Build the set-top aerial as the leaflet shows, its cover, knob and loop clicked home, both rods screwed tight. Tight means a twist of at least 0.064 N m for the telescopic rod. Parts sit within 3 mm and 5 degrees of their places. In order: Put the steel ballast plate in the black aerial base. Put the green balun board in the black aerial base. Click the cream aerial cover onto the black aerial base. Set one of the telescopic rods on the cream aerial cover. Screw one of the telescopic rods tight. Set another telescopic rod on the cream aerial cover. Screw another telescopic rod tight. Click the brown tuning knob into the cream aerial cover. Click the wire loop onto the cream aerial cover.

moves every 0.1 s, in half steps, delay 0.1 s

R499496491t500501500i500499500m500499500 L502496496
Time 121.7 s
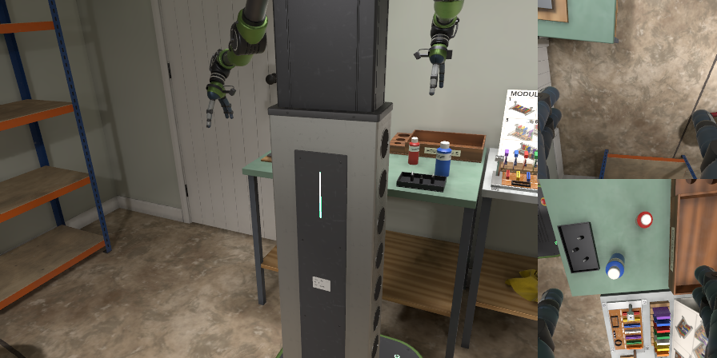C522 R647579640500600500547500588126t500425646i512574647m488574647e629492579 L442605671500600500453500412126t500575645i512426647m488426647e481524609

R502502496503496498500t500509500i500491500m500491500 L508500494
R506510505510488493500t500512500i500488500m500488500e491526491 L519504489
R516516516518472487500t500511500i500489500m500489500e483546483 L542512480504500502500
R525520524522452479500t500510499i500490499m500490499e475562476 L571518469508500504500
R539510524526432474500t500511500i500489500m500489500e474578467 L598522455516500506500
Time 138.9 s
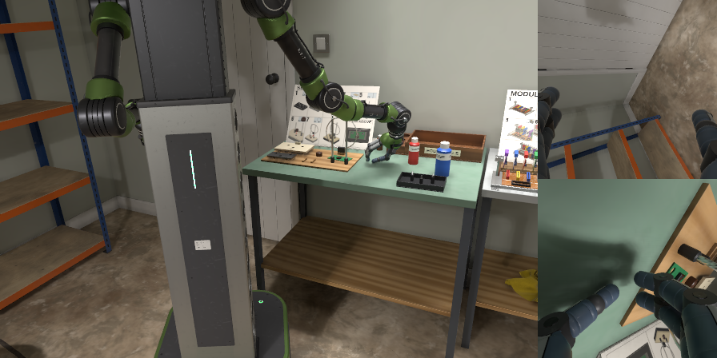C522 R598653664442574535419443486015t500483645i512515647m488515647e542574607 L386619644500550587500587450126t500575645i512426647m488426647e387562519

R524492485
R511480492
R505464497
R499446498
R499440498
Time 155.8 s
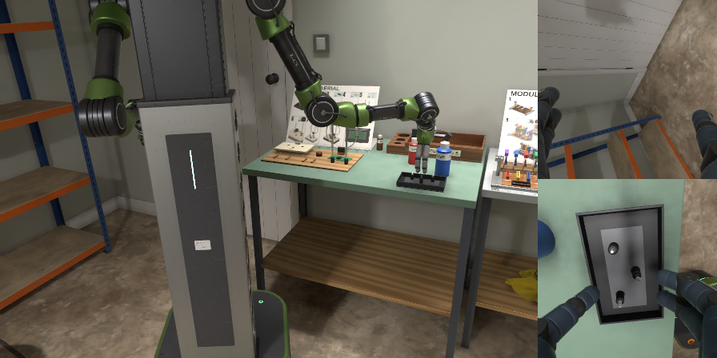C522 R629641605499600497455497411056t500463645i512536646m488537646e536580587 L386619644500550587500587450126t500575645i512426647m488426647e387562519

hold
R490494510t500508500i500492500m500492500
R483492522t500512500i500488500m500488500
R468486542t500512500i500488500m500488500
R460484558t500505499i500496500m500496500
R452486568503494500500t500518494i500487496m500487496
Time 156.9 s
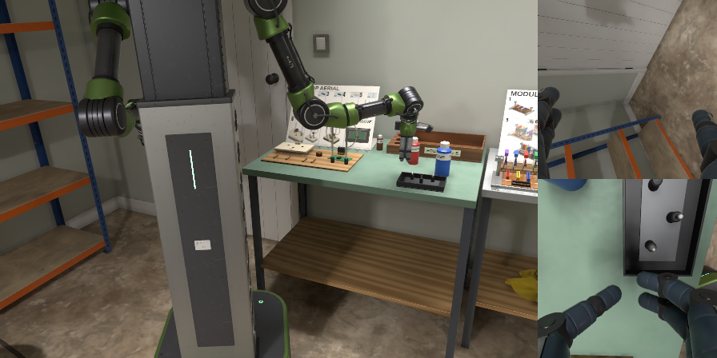C522 R617638625498600503467502406014t500486642i512517645m488517645e528583590 L386619644500550587500587450126t500575645i512426647m488426647e387562519

R439498619532432517500
R441498620530432518500
R441498618527436520500
R443498614521444519500
R448496600516460516500
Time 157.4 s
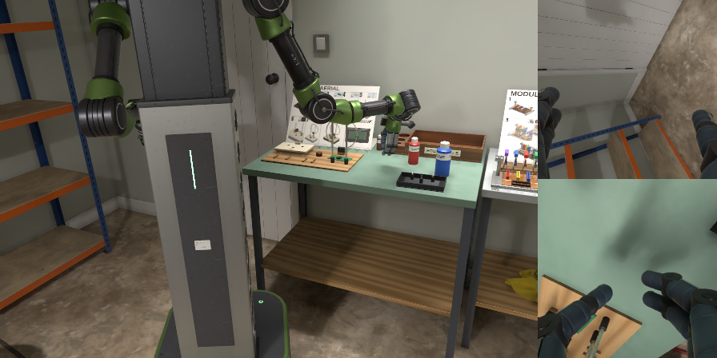C522 R605638650481597518511520403029t500476645i512522647m488522647e535580597 L386619644500550587500587450126t500575645i512426647m488426647e387562519

R455496586510474510500
R466496563
R476496546
R486498525
hold
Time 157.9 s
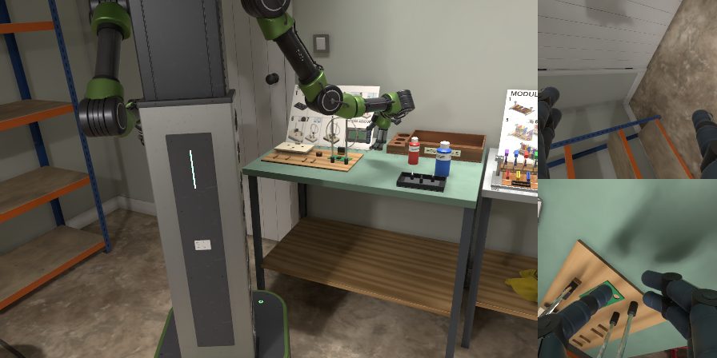C522 R596638667471594520528528408029t500476646i512522647m488522647e540575605 L386619644500550587500587450126t500575645i512426647m488426647e387562519

R497498502
hold
R497498500
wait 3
R499498498
hold
hold
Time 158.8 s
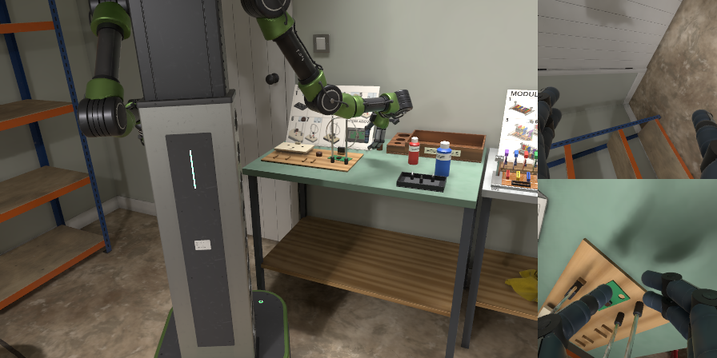C522 R595638669471593520528529408029t500476646i512522647m488522647e540576605 L386619644500550587500587450126t500575645i512426647m488426647e387562519

Rt500503501i500500501m500500501
Rt500516502i500496504m500496504
Rt500537499i500491507m500491507
Rt500553488i500489507m500489507
Rt500547484i500490504m500490504
Rt500530485
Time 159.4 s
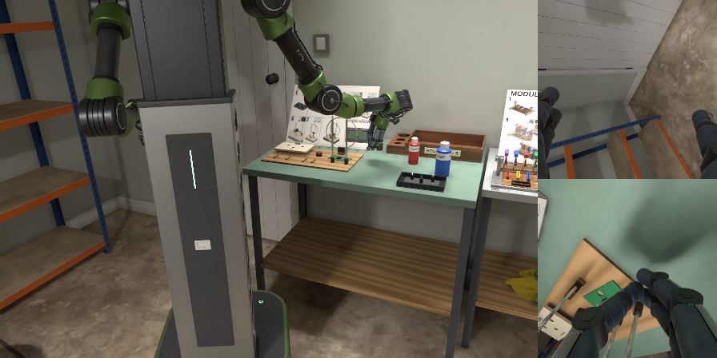C522 R595638669471593520528529408000t500515645i512518655m488518655e540576605 L386619644500550587500587450126t500575645i512426647m488426647e387562519

Rt500524484i500493500m500493500
Rt500516489i500494499m500494499
Rt500508494i500480490m500480490
Rt500493500i500483476m500483476
Rt500484501i500487459m500487459
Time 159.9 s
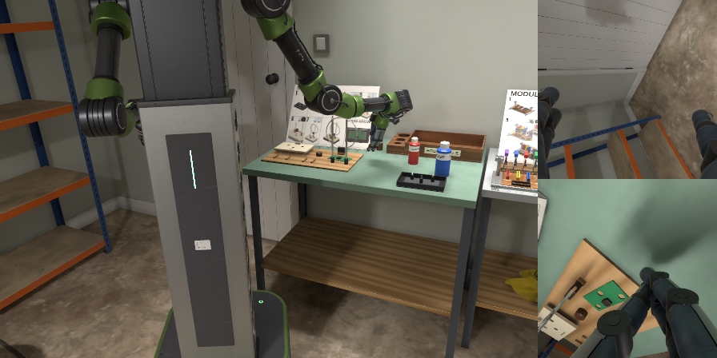C522 R595638669471593520528529408000t500520644i512519654m488519654e540576605 L386619644500550587500587450126t500575645i512426647m488426647e387562519

Rt500481501i500494461m500494461
Ri500500471m500500471
Rt500482508i500501483m500501483
Rt500482511i500500487m500500487
Rt500481513
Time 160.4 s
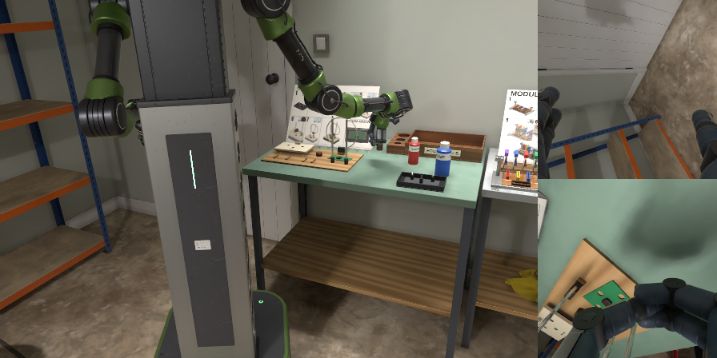C522 R595638669471593520528529408000t500526626i512514620m488514620e540576605 L386619644500550587500587450126t500575645i512426647m488426647e387562519

Rt500473514i500491504m500491504
Rt500473515i500491504m500490504
Rt500466520i500490502m500490502
Rt500464518i500487495m500487494
Rt500463517i500486491m500486491
Rt500463516i500486489m500486489
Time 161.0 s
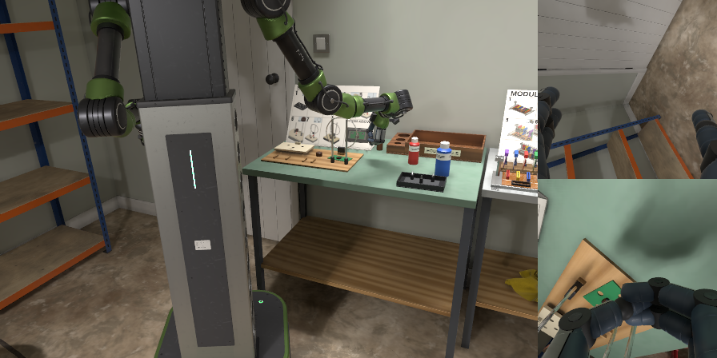C522 R595638669471593520528529408000t500513632i512502625m488502625e540576605 L386619644500550587500587450126t500575645i512426647m488426647e387562519

Rt500463515i500485485m500485486
Rt500462515i500485483m500485483
Rt500461515i500485482m500485482
Rt500461514i500486483m500486483
Rt500461513i500487484m500487484
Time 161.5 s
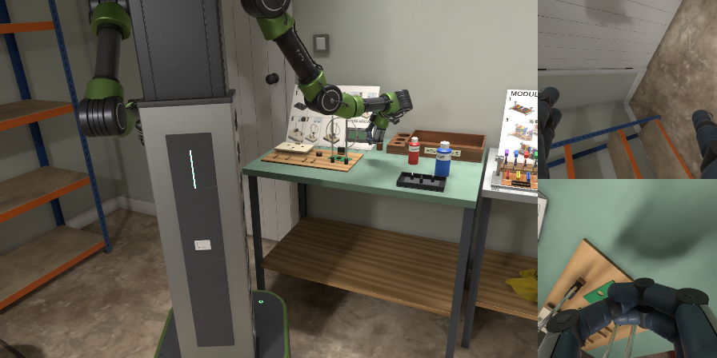C522 R595638669471593520528529408000t500503635i512492626m488492626e540576605 L386619644500550587500587450126t500575645i512426647m488426647e387562519

Rt500461513i500488485m500488485
Rt500461512i500490486m500490486
Rt500461512i500491487m500491487
Rt500463511i500493490m500493490
Rt500459512i500501499m500501499
Rt500448514i500529519m500529519
Rt500434512i500566524m500566524
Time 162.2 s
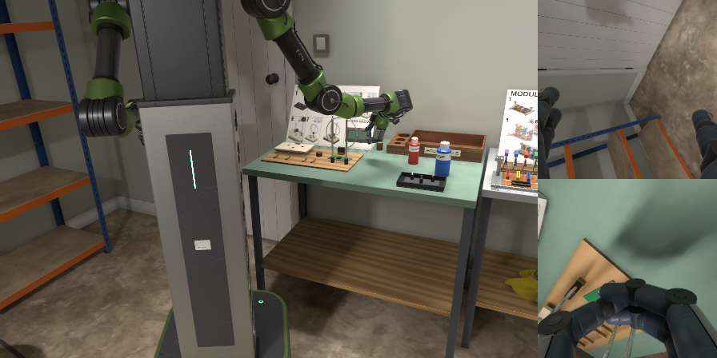C522 R595638669471593520528529408000t500497636i512486627m488486627e540576605 L386619644500550587500587450126t500575645i512426647m488426647e387562519

Rt500428509i500584519m500584519
Rt500429507i500587512m500587512
Rt500430507
Rt500448493
Rt500483494i500516495m500516495
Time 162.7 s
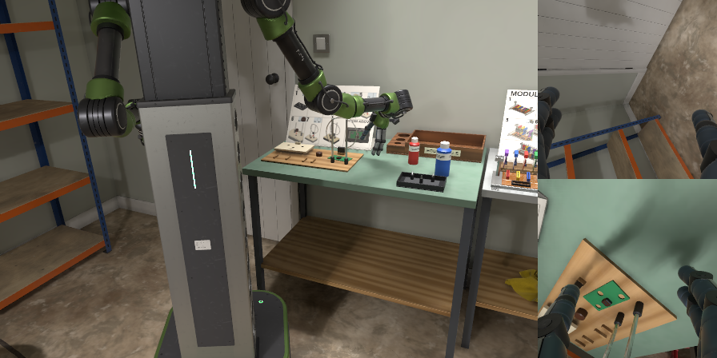C522 R595638669471593520528529408114t500435651i512567649m488567649e540576605 L386619644500550587500587450126t500575645i512426647m488426647e387562519

Ri500498498m500498498
Ri500484503m500484503
Rt500500499i500471506m500471506
Ri500471504m500471504
Ri500471501m500471501
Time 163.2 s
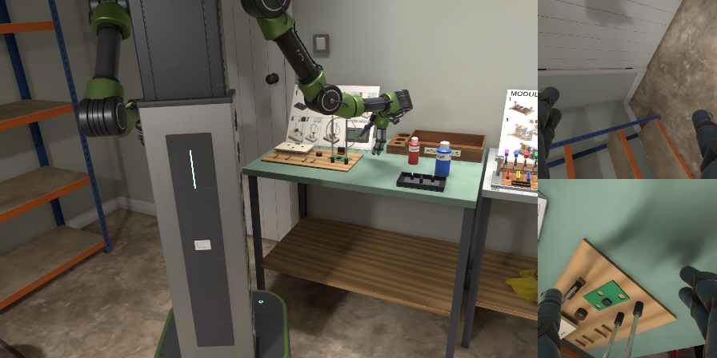C522 R595638669471593520528529408113t500424646i512555650m488555650e540576605 L386619644500550587500587450126t500575645i512426647m488426647e387562519

Ri500471498m500471498
Ri500471496m500471496
Ri500472493m500472493
Ri500473490m500473490
Ri500475488m500475488
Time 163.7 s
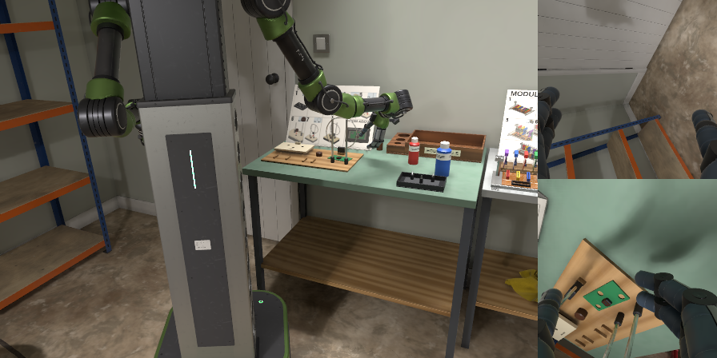C522 R595638669471593520528529408070t500425645i512512646m488512646e540576605 L386619644500550587500587450126t500575645i512426647m488426647e387562519

Ri500476486m500476486
Ri500480485m500480485
Ri500487487m500487487
Ri500492489m500492489
Ri500496490m500496490
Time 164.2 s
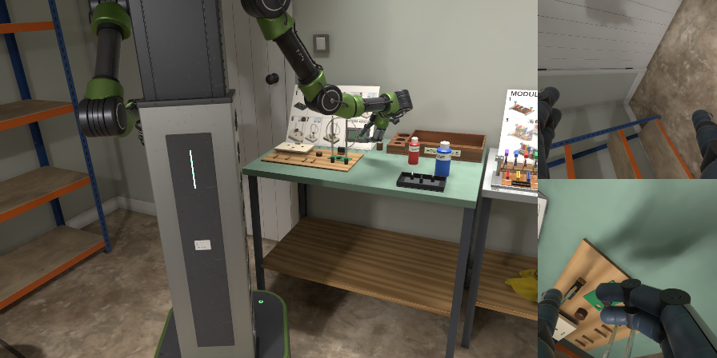C522 R595638669471593520528529408040t500425645i512482626m488482626e540576605 L386619644500550587500587450126t500575645i512426647m488426647e387562519

R500500497499496498500i500497491m500497491
R503504493497490495500i500498491m500498491
R506508491491474487500i500499491m500498491
R504512492482454478500i500499491m500499491
R502512496477434465500i500500491m500500491
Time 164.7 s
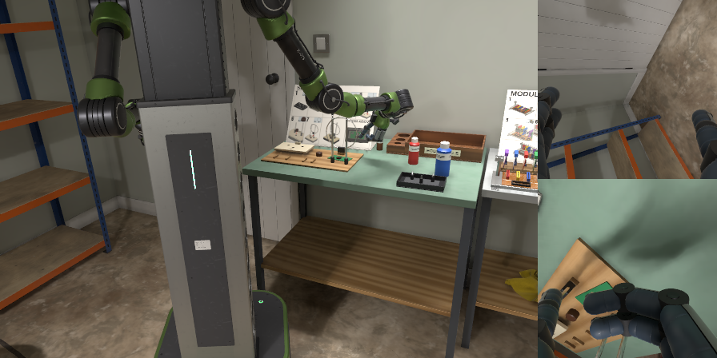C522 R596639668473595515537525410036t500425645i512478612m488477612e541575606 L386619644500550587500587450126t500575645i512426647m488426647e387562519

R491512501476418456500i500500491m500500491
R483512507481416452500i500501491m500501491
R472512512486424456500i500501493m500501493
R463512517491442467500m500501495
R452512522i500500498
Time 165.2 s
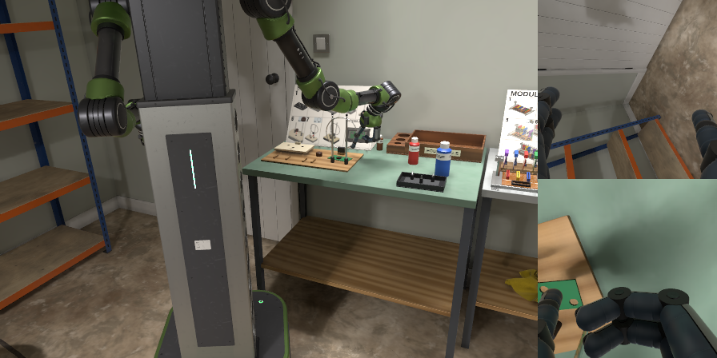C522 R594643668502600493581495442036t500425645i512478599m488478599e539574613 L386619644500550587500587450126t500575645i512426647m488426647e387562519

R448512524499486491500
R447514525
R453512523
R459512519
R472508512
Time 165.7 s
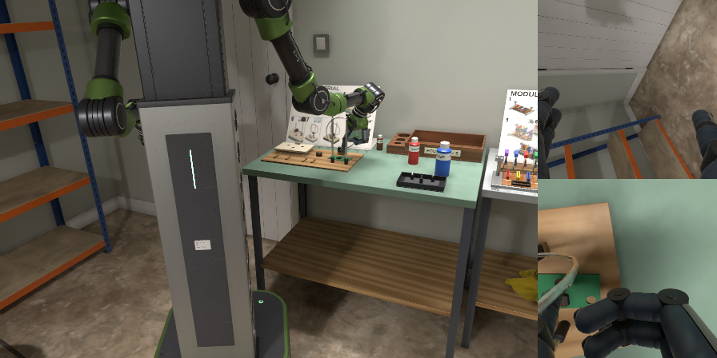C522 R585646673508599492586489451037t500425645i512478598m488478597e530578613 L386619644500550587500587450126t500575645i512426647m488426647e387562519

R485504506500500500500
hold
hold
hold
R500506500
R500514500
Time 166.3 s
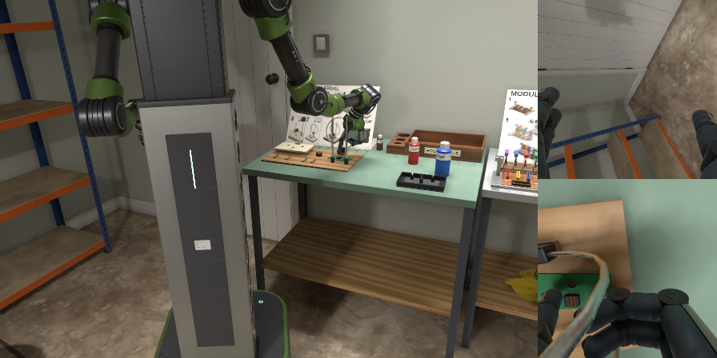C522 R582647675508599492586489451037t500425645i512478598m488478597e529578613 L386619644500550587500587450126t500575645i512426647m488426647e387562519

R502520499
R502520499500502500500
R502516499
R500512500
R500506500500500500500
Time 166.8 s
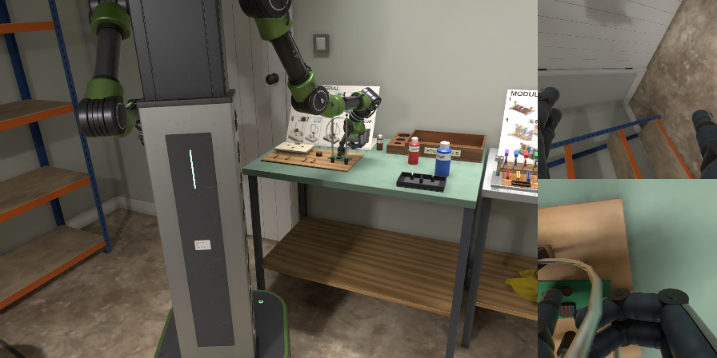C522 R583651675508599492586489450037t500425645i512478598m488478597e530578614 L386619644500550587500587450126t500575645i512426647m488426647e387562519

hold
R497500500
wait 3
R499502498
R500502497
R507502495
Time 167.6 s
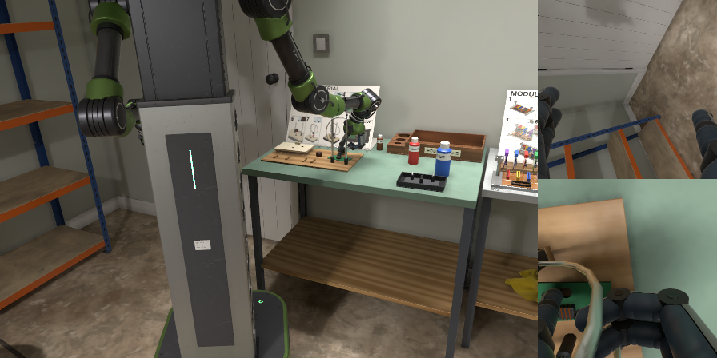C522 R583651675508599492586489450037t500424645i512478598m488478597e530577614 L386619644500550587500587450126t500575645i512426647m488426647e387562519

R513502491
R521502488
R526500484
R527500483
R529500482
